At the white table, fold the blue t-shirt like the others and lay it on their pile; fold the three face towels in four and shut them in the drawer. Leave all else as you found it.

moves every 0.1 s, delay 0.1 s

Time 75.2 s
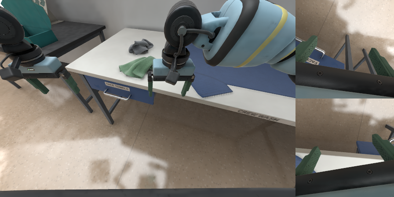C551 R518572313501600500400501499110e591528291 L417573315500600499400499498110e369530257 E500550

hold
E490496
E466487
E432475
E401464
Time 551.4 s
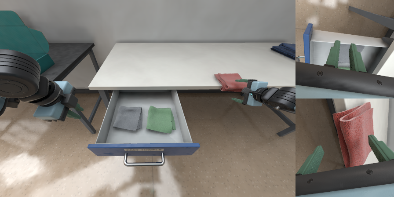C546 R627598361498553585499415553095e641541243 L434582305500597526498474597021e367543256 E500546

R500500515
R499500516
R499500516
R500500516
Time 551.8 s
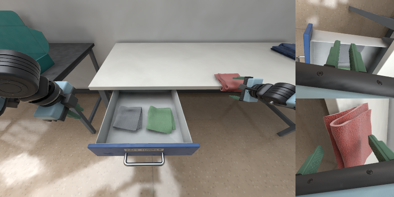C546 R627598368498553585499415553095e638541250 L434582305500597526498474597021e367543256 E500546

R500499514500500500488
R500497507
R500495500500500500481
R501494496
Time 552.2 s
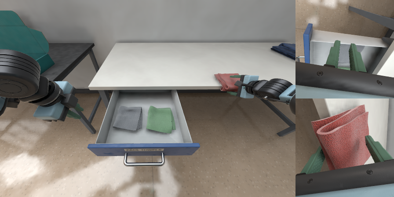C546 R627597373498553585499415553076e636539255 L434583305500597526498474597021e367543256 E500546

R501494496500500500488
R500494497
R499494497500500500489
R500496496
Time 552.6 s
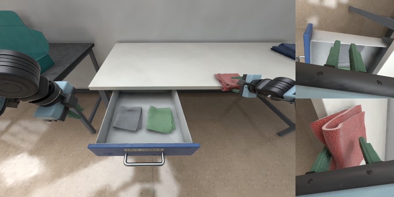C546 R627595371498553585499415553052e637538253 L434582305500597526498474597021e367543256 E500546

R500497496500500500489
R501499496
R500500497500500500490
R500501497
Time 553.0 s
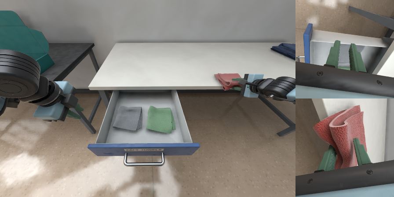C546 R627594370498553585499415553036e637538252 L434582305500597526498474597021e367543256 E500546

R500502497500500500490
R500502497500500500490
R500502497500500500491
R500502498500500500491
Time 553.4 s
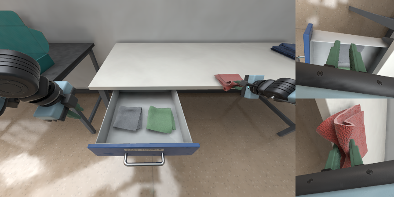C546 R627594369498553585499415553019e638539250 L434582305500597526498474597021e367543256 E500546

R500502498500500500492
R500502499500500500492
R500501499500500500493
R500500500500500500493
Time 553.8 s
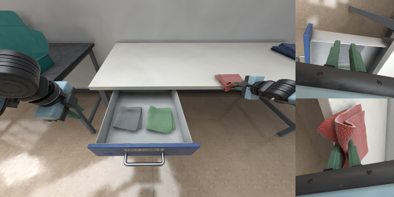C546 R627595368498553585499415553014e638539250 L434582305500597526498474597021e367543256 E500546

R500500500500500500493
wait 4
R500496500494500500500
R500491499489500500500e496485506
R500487498487500499500e496490506
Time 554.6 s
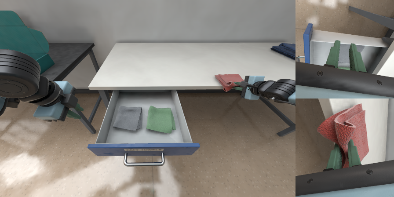C546 R627595368498555583499417555013e638538250 L434582305500597526498474597021e367543256 E500546

R500489498487500500500e496494506
R499488499487500500500e494493510
R499488498487500500500
R499487498487499500500
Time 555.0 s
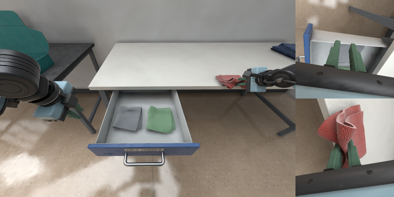C546 R627590367499570571499429570013e636534253 L434582305500597526498474597021e367543256 E500546

R500487497487499500494
R498486495487500499494
R497485492486500499494
R496483491487500500500
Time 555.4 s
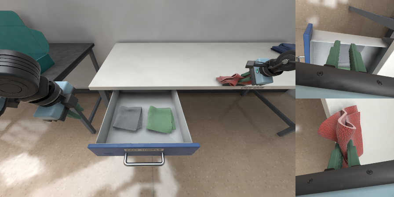C546 R627584366499582557498443582011e633530258 L434583305500597526498474597021e367543256 E500546

R496483491487500500500
R497483491486500499500
R495483490486500499500
R491484486488500500500
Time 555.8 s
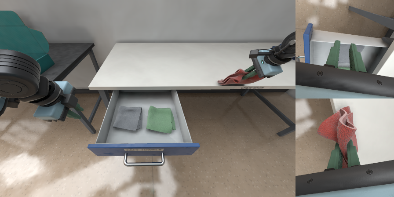C546 R625576362499591541498459591011e628525263 L434583305500597526498474597021e367543256 E500546

R488485481489500500500
R486487477489500500500
R485487477490500500500
R485487478490500500500
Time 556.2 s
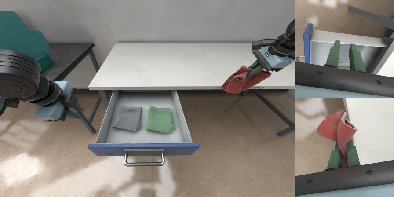C546 R620570355499597526498474597011e626521263 L434583305500597526498474597021e367543256 E500546

R484488479490500499500e498498502
R476492481492499499500e500503501
R469498483495500500500
R465500484
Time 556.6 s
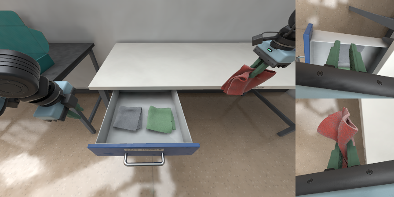C546 R611565345500599514498486599011e627520262 L434582305500597526498474597021e367543256 E500546

R464501484497500500500
R464501485
R464500485497500501500e497500504
R464500485497500501500e497503505
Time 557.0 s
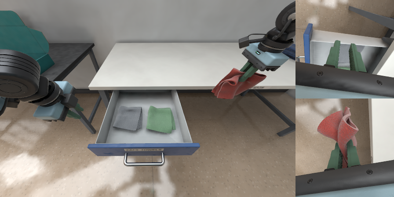C546 R597565339500599512498488599011e627519262 L434582305500597526498474597021e367543256 E500546

R464501485497500500500e495500506
R465501485e493496507
R464500484497500500500e492495507
R465501484e490493508
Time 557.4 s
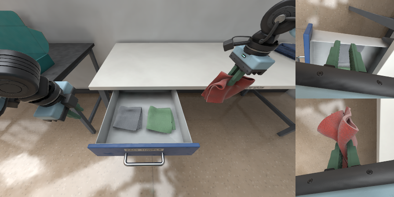C546 R580566332500600510498490600011e624518265 L434583305500597526498474597021e367543256 E500546

R465501485497500500500
R465500485
R465501485497500500500
R465501485
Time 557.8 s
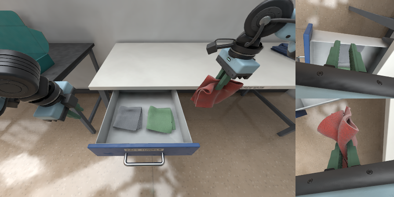C546 R567566326500600508498492600011e620516267 L434583305500597526498474597021e367543256 E500546

R465501485497500501500
R465500485497500501500e483492511
R465501485e481490511
R470503487498500500500
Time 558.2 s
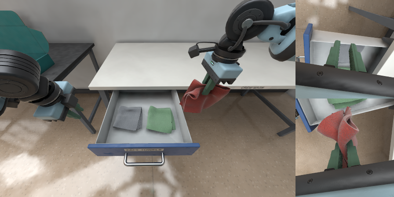C546 R551566320500600505498495600011e614514272 L434582305500597526498474597021e367543256 E500546

R476507488
R480508490498500500500
R480508490
R479508490
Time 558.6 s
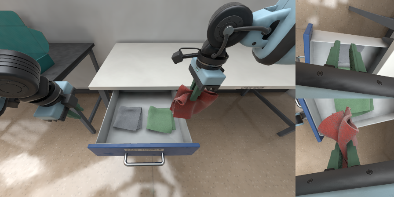C546 R540568315500600504498496600011e608512276 L434583305500597526498474597021e367543256 E500546

R479508490498500500500
R480508490
R480508490
R480508490498500500500
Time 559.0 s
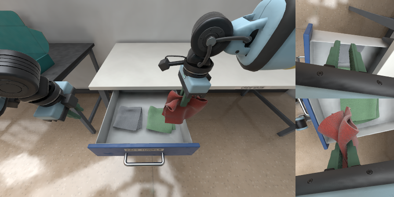C546 R531572311500600502498498600011e602512280 L434583305500597526498474597021e367543256 E500546

R480508491
R486511494e489499505
R492515496
R495516497498500501500
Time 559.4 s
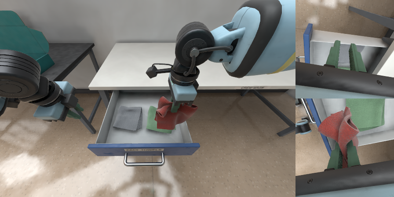C546 R524576307500600502498498600011e596512283 L434583305500597526498474597021e367543256 E500546

R496516498
R496516498498500500500
R496515498
R497510498
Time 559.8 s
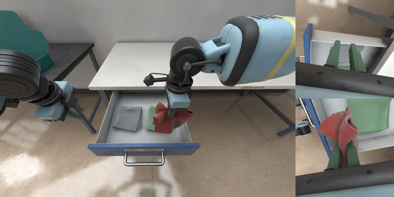C546 R521583306500600500498500600011e594516285 L434582305500597526498474597021e367543256 E500546

hold
hold
hold
hold
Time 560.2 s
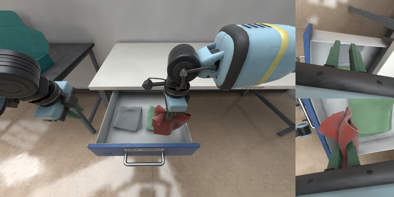C546 R521585306500600500498500600011e594516285 L434582305500597526498474597021e367543256 E500546

hold
hold
hold
hold
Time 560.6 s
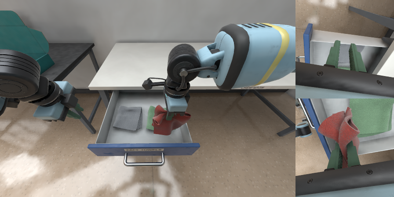C546 R521585306500600500498500600011e594516285 L434582305500597526498474597021e367543256 E500546

hold
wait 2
R499506498
R498512496
R498514496
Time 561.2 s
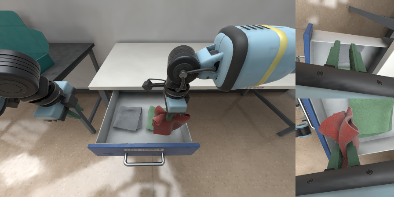C546 R520587306500600500498500600011e594516286 L434582305500597526498474597021e367543256 E500546

R499514496
R499514496
R498514495
R498514496
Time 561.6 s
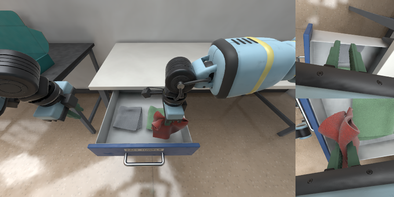C546 R520593304500600500498500600011e593519287 L434582305500597526498474597021e367543256 E500546

R498513497
R499510501498500500500
R500508506
R500507509497500500500
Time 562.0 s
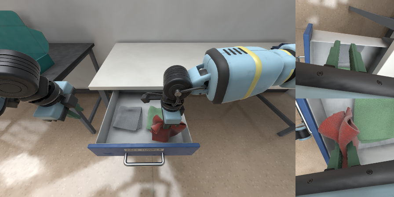C546 R519598304500600499498501600011e592523288 L434582305500597526498474597021e367543256 E500546

R500506509e496502502
R500506509498500500500
R499505509498500500500
R499506511
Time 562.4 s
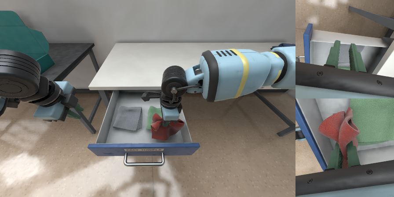C546 R519601308500600497498503600011e591524289 L434583305500597526498474597021e367543256 E500546

R500506513498500500500
R500507514497500500500
R500507514
R500507513498500500500
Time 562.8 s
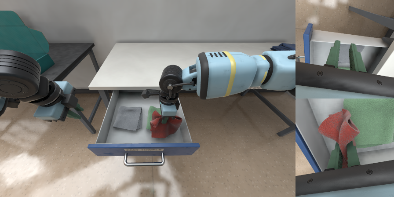C546 R519604313500600494498506600011e589527290 L434583305500597526498474597021e367543256 E500546

R500506513498500500500
R499506512498500500500
R499506511498500500500
R500507511497500500500
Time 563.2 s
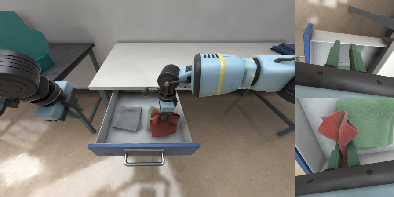C546 R519606319500600492498508600011e586530292 L434583305500597526498474597021e367543256 E500546

R500507511
R500507511497500500500
R499506511
R499506510498500500500
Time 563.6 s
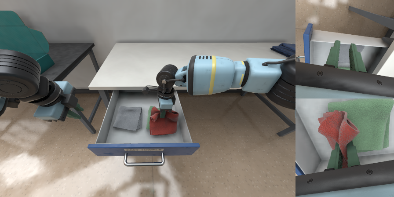C546 R519609324500599489498511599011e584533293 L434583305500597526498474597021e367543256 E500546

R500506510498500500500
R500507511497500500500
R500508512497500500500
R500509511497500500500
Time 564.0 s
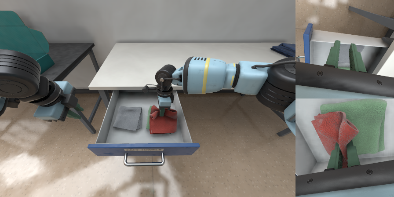C546 R519612329500599487498513599011e581536294 L434583305500597526498474597021e367543256 E500546

R499508511497500500500
R499509511497500500500
R500509511497500500500
R500508509
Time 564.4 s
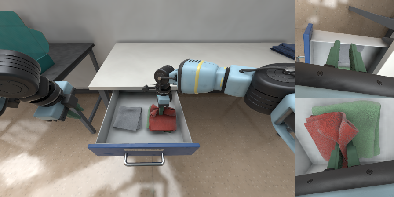C546 R519616333500599483498517599011e576541295 L434583305500597526498474597021e367543256 E500546

R500506507498500500500
R499506507498500500500
R500506507498500500500
R500507506498500500500
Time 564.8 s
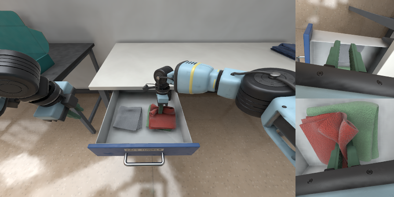C546 R518619337500598481498519598011e572544295 L434583305500597526498474597021e367543256 E500546

R500506506498500500500
hold
hold
hold
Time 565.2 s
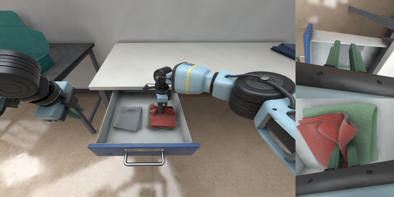C546 R518621339500598479498521598011e569546296 L434583305500597526498474597021e367543256 E500546

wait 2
R500501500500500500510
R500501500500500500509
R500500500
hold
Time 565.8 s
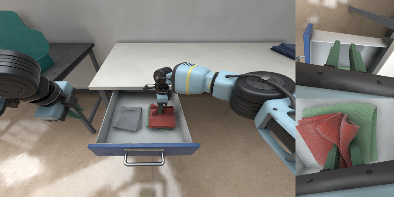C546 R519621339500598480498520598020e569546296 L434583305500597526498474597021e367543256 E500546

R500500501500500500508
R500500502502500500500
R500500502503500500518
R500499502504500500500
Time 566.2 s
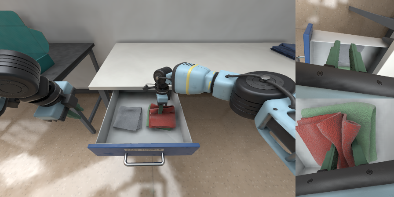C546 R518621339500598481498519598035e569546296 L434583305500597526498474597021e367543256 E500546

R500499502504500500512
R500499503504500500500
R500499502504500500511
R500499502503500500500
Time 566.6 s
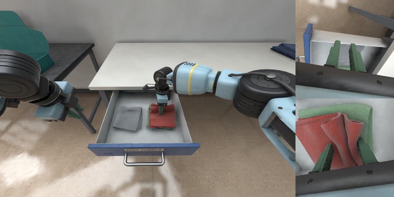C546 R518621340500599487498513599057e571545296 L434583305500597526498474597021e367543256 E500546

R500500502503500500514
R500500503504500500500
R500499503504500500515
R500499502504500500500
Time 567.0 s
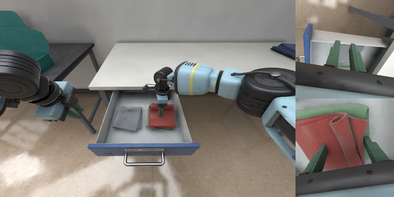C546 R518620341500600493498507600090e573543295 L434583305500597526498474597021e367543256 E500546

R500500502504500500500e502494500
R500500502504500500500
hold
hold
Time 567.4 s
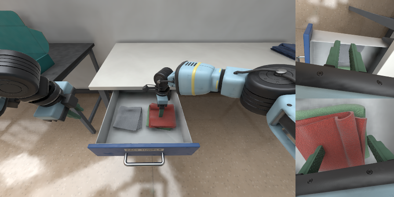C546 R518620342500600498497502600090e574542295 L434583305500597526498474597021e367543256 E500546

hold
hold
hold
R501489498502500500500 L511502493500500500496
R501478495503500500500 L523505487499500500493
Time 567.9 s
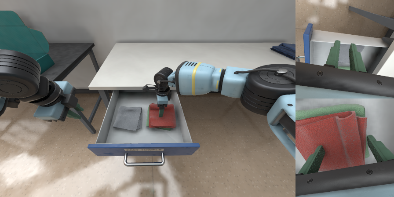C546 R519619342500600499498501600090e575540295 L436583304500597526498474597017e368543257 E500546

R501472494504500500500 L528506484
R502473493503500500503 L528506484500500500497
R508472493503500500500 L527506484500500500500
R515471493504500500505 L527506483
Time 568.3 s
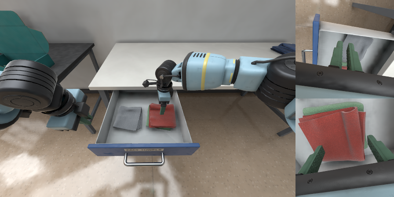C546 R520607339500600504498496600093e581532293 L448585298500597525498475597011e374545265 E500546

R518471493505500500500 L528506483499500500500
R518472492505500500504 L528506484499500500496e523498522
R519472492504500500500e523479487 L527506484e523499521
R520472492504500500500 L527505484499500500495
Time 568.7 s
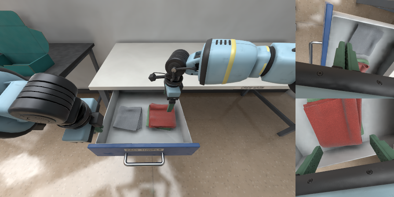C546 R527596336500599511498489599100e589526290 L458588291499597525498475597003e381545273 E500546

R527479492503500500500 L527505483
R535487490502500500500 L527507484
R540490489502500500500 L526509486503500500500
R540490489502500500503 L524512489506500500500e528499517
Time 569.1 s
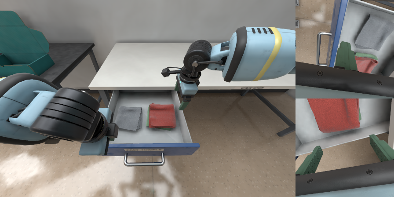C546 R540588332499599516498484599100e601520283 L470591285499597525498475597000e393546282 E500546

R539490489e531496476 L522513490507500500500e530497515
R539490489501500500504 L521513490507500500500e532495514
R539490490502500500500 L522512490507500500500e534491514
R539491489502500500500 L522513490506501500500e536490512
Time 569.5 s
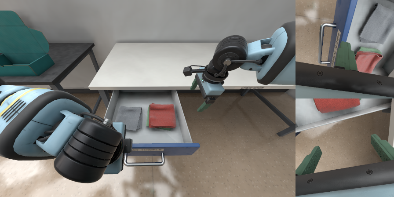C546 R557583328499598518498482598105e616519273 L479596280499594535498465594000e406546289 E500546

R539490489502500500500 L522513490506501500500e540495510
R539489489502500499500e528514472 L521513490507500500500e540495510
R540489490502500499500 L516515494507500500500e535493506
R540491490502501500504e524516470 L511518499507500500500e527493504
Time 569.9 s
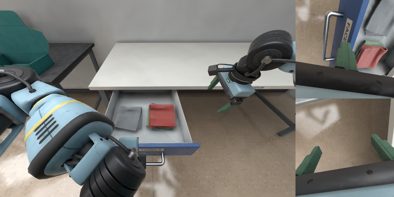C546 R573578323499598522498478598105e629522260 L488601276499590544498456590000e423542294 E500546

R539490489502501500500e521517470 L508520501507500500500e524502502
R539490489502500500500e519518470 L507520501507500500500e521509502
R540490489 L507519500507500500500e521512501
R537491490502500499500 L507517500506500500500
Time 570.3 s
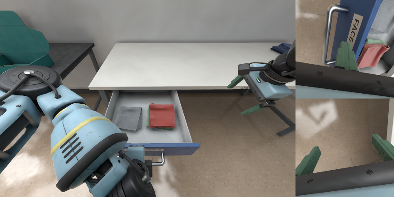C546 R590574318499597525498475597109e638529247 L492610277499585553498447585000e434543295 E500546

R523494494 L505511500504500500500
R508498498
hold
hold
